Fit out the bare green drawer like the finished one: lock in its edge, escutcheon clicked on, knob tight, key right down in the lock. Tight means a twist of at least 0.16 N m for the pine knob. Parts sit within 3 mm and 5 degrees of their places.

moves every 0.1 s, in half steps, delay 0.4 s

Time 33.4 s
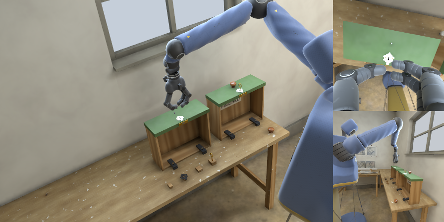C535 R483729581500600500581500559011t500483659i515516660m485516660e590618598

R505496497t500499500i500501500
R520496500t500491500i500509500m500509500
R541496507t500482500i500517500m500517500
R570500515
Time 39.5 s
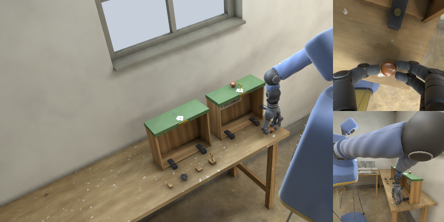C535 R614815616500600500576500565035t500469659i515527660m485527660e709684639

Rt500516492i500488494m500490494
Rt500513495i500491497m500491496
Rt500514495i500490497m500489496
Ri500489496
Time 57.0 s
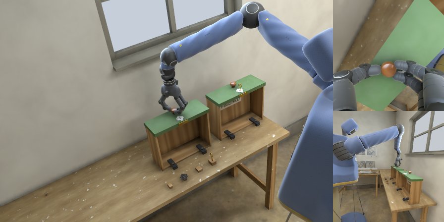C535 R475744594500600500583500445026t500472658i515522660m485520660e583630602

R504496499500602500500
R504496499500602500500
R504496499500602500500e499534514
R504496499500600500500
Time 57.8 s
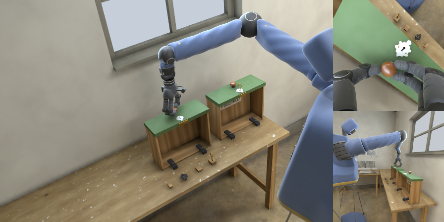C535 R475744595500600500450500413026t500473658i515522660m485521660e583644610

R503496497500598502500e496502499
R503496497500598502500e498502500
R501496496500598500500e493504496
R500496498500598500500e493504496
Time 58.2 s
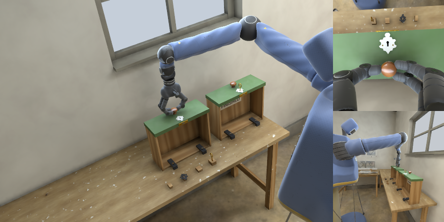C535 R475744595500600500405500469026t500473658i515523660m485521660e582649612

R500496498502598500500e495504497
R500496498502580500500e497502497
R500496498500542500500
R500496498500512500500
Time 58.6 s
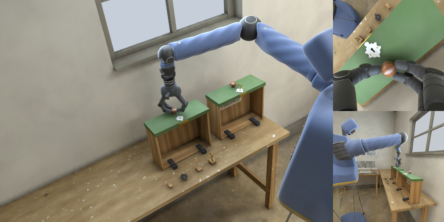C535 R475744595500600500405500531026t500473658i515523660m485521660e583649612

hold
hold
R501498496500500500500
hold
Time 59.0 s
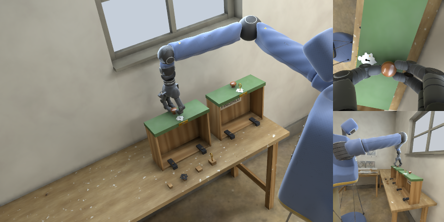C535 R476745595500600500436500577026t500473658i515522660m485521660e582649612

hold
hold
R500496498500496500500t500512494i500488495m500489495
R500496498500494500500t500503499i500497499m500497499e497490493
R500496498500490500500t500499500i500501500m500501500e498486491
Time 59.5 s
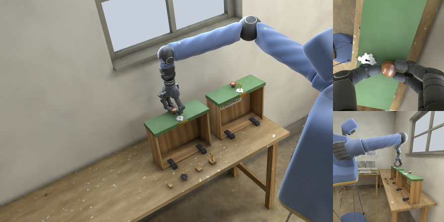C535 R476745595500600500436500577026t500473658i515522660m485521660e582649612

R500496498500480500500t500498500i500502500m500502500
R498498498500448500500t500497500i500503500m500504500
R499498496500414502500t500495499i500505499m500507499e498482491
R499498494500400500500t500493500i500508499m500510499
R499496494500398500500t500496500i500506499e497474485
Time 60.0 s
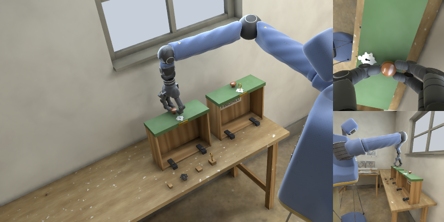C535 R476744595500600500435500576028t500472659i515523661m485521661e583647611

R499500496500398500500t500500501i500503500m500504500
R500496498500398500500t500502500e501474486
R500498498500398500500
R500496498500398500500e498470481
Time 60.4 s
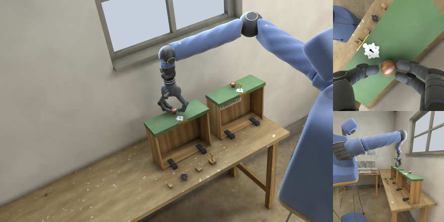C535 R476744595500600500405500531040t500466658i515529660m485528660e583643609

R501498496500396500500
R501496496500396500500e497468477
R501498496500394500500
R500496498500394500500e496468472
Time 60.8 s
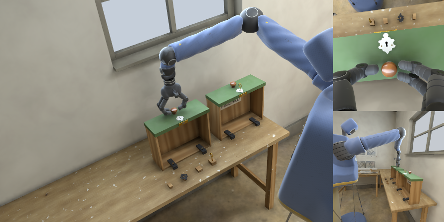C535 R476744595500600500409500458044t500466658i515532660m485532660e583637606

R500498498500392500500
R499496496500392502500e492466470
R499498496500394502500
R501496496500394500500
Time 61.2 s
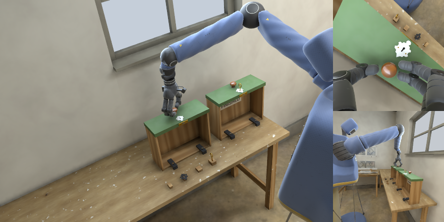C535 R476744595500600500464500407044t500466658i515532660m485532660e583629601

R501498496500394500500e490470463
R499496496500394502500
R500496498500394502500
R500498498500392500500e487470456
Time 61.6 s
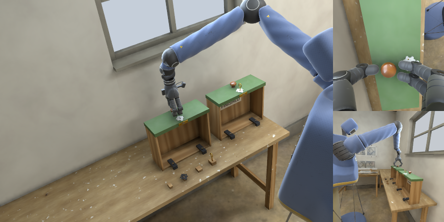C535 R475744595500600499541499409044t500466658i515532660m485532660e582621595

R500498498502392500500
R501498496502394502500
R501496496500398502500
R500496498500400500500
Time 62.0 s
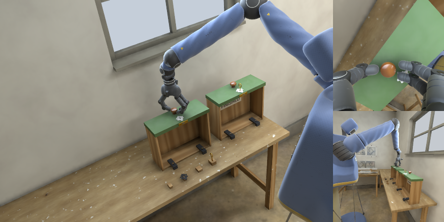C535 R475744595500600499594500465044t500466658i515532660m485532660e581613587

R500496498500402500500e488496479
R499498496500404500500e494506499
R500498498500404502500e497508505
R500498498500402500500e495508503
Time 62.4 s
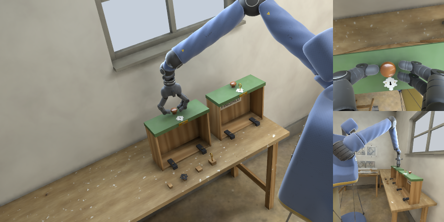C535 R476744595500600500595500532044t500466658i515532660m485532660e579606577

R501498496500402500500e495508503
R499496496500402500500e495508503
R501496496500406500500e495508503
R500498498500436500500
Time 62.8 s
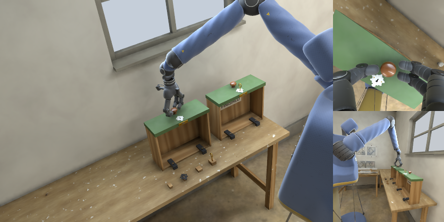C535 R475744595500600500541500591044t500466658i515532660m485532660e578605574

R500498498500474500500
hold
hold
Rt500503500i500497500m500498500
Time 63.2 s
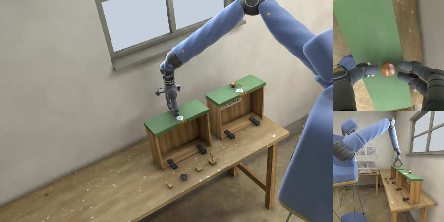C535 R475744595500600500480500598044t500466658i515532660m485532660e578605574

Rt500512500i500489500m500489500
Rt500512500i500488500m500488500
Rt500507500i500488500m500488500
Rt500500498i500499498m500501499
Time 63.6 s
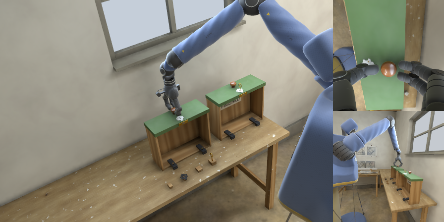C535 R476744595500600500461500592043t500466658i515532660m485532660e578605573

Rt500508494i500493495m500496496
Rt500516490i500488492m500491493
Rt500517491i500487493m500489494
R500496498502502500500t500519491i500484493m500487495
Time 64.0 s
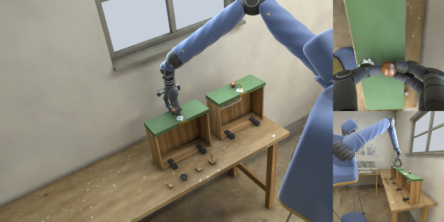C535 R476744595500600500461500592028t500473660i515524662m485523661e578604573

R498494498500534500500
R498494498500578500500
R500496500500602500500i500483493e509542561
R500496500500606500500
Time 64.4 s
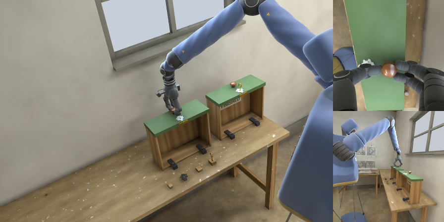C535 R476745595500600500461500592026t500474657i515524659m485522658e578605573

R500496502500606500500
R500496502500608500500
R500496500500610500500
R502496502500610500500
